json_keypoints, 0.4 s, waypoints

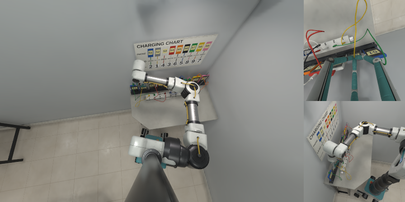R 506 188 176, 7 1 -100, 45 89 4, 0, tips 0 -7 200, 6 4 201, -4 3 201. Base. Camera 39 8 1078, 35 7 -93, 20 -98 0
{"arm": {"points": [498.1, 187.5, 295.5, 501.8, 179.3, 175.5, 510.8, 197.2, 176.2], "thumb": [0.0, -6.5, 200.4], "index": [6.2, 3.7, 200.7], "middle": [-4.1, 3.1, 200.6]}, "base": [0.0, 0.0, 0.000]}

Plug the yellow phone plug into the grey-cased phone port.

{"arm": {"points": [515.3, 193.5, 298.2, 517.5, 181.7, 178.0, 530.0, 206.8, 179.1], "thumb": [0.0, 7.0, 195.4], "index": [-10.7, -6.2, 193.7], "middle": [10.5, -5.7, 194.0]}, "base": [-0.1, 0.0, 0.000]}
